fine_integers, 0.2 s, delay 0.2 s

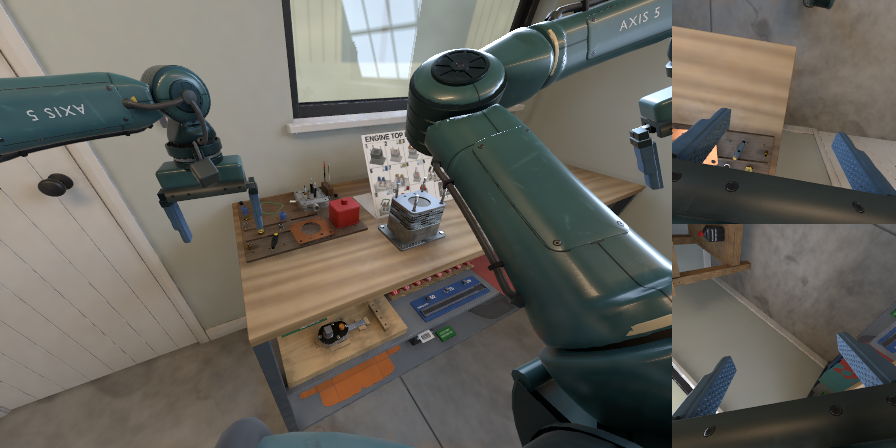R 212 -611 360, -39 -45 -80, 59 54 -60, 110. L 488 53 224, 0 0 -100, 0 100 0, 110. Base. Head -19 35. Camera 112 -29 462, 77 -27 -57, -33 -94 0
21237,-61056,36021,-11057,-25829,8855,11000,48819,5283,22425,7,-31416,14,11000,0,0,0,-3385,6119

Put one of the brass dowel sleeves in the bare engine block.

23690,-59065,34763,-14180,-26804,1248,11000,48812,5276,22409,9,-31416,3,11000,-1,1,0,-3385,6119
